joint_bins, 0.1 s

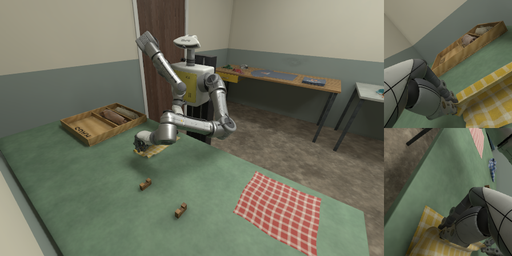R joints 132 9 -107 104 -108 44 -125, 452 173 875, 42 -32 -85, 34 92 -18, 0, tips 18 48 134, 26 58 137, 5 51 134, -12 52 131. L joints 49 47 -26 86 108 -74 -51, 686 183 877, 3 -37 -93, -8 93 -37, 0, tips 17 -43 136, 25 -54 136, 7 -49 134, -11 -51 131. Torso joints 603. Base. Camera 1122 794 1410, -71 -50 -50, -59 80 3

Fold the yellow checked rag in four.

124 125 129 123 131 131 122 0 128 128 128 128 128 128 128 128 128 128 128 128 125 127 130 126 130 129 124 0 128 128 128 128 128 128 128 128 128 128 128 128 127 128 128 128
